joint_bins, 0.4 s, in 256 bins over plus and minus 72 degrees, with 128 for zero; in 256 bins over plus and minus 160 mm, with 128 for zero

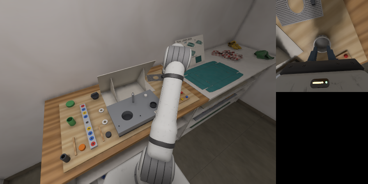R joints 45 45 74 0 61 -15, 523 -462 84, 1 -1 -100, -50 -86 0, 32. Torso joints 504. Base. Camera -4 110 660, 64 -35 -69, -48 -88 0

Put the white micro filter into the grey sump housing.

128 128 128 128 128 128 74 128 128 128 128
